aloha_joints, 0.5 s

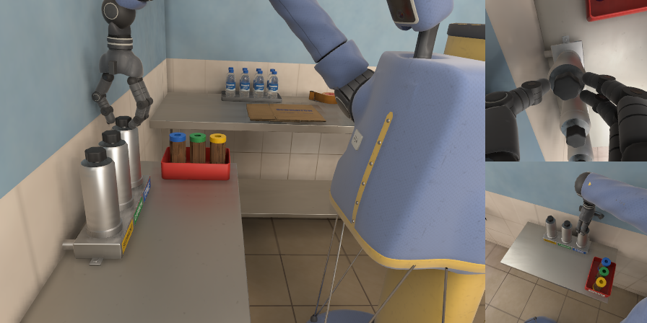R joints 143 22 -136 101 -59 41 -2, 771 -151 234, 4 -1 -100, -96 29 -4, 46, tips 0 -35 176, 15 34 178, -15 33 178. Torso joints 464. Base. Camera 583 807 511, -13 -91 -39, -99 12 5
[2.499, 0.378, -2.370, 1.767, -1.038, 0.708, -0.028, 0.30, 0.000, -0.035, 0.176, 0.015, 0.034, 0.178, -0.015, 0.033, 0.178, 0.464, 0.000, 0.000, 0.000]

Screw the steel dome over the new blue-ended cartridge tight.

[2.536, 0.324, -2.464, 1.751, -0.940, 0.785, -0.715, 0.16, 0.000, -0.023, 0.176, 0.015, 0.022, 0.178, -0.015, 0.022, 0.178, 0.464, 0.000, 0.000, 0.000]
